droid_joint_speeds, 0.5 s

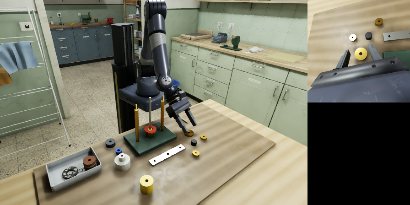R joints 33 33 109 94 22 62, 514 -202 873, 70 -3 -71, -4 -100 0, 58. Torso joints 436. Base. Camera 849 -804 1360, -59 65 -48, 73 68 1

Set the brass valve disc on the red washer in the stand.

[0.00, 0.12, 0.01, 0.31, 0.02, -0.34, 0.47, 0.000, 0.000, 0.000, 0.000]
